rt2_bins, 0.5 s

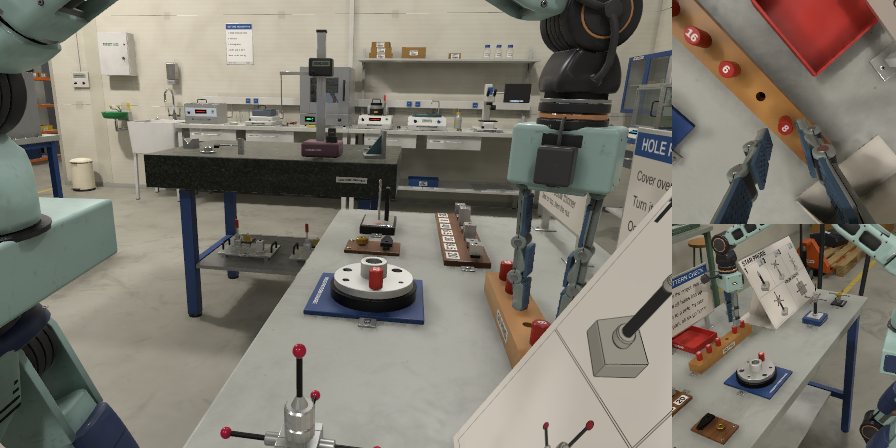R 648 23 96, -1 1 -100, 82 -57 -1, 33. Base. Camera 440 -459 301, -4 96 -26, 100 5 2

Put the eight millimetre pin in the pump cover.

0 130 127 125 128 128 128 194 128 128 128
